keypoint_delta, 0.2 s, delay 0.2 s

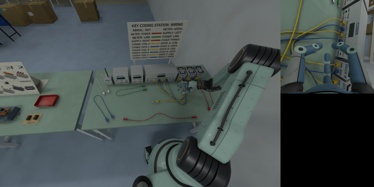R 352 663 507, -62 67 41, 19 -37 91, 30, tips 0 -23 146, 20 11 146, -20 11 147. Base. Head -11 56. Camera 767, 0 83 55, 100 0 0

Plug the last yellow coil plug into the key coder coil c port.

R419509482491502431455499440t500500500i500500500m500500500 B500500500
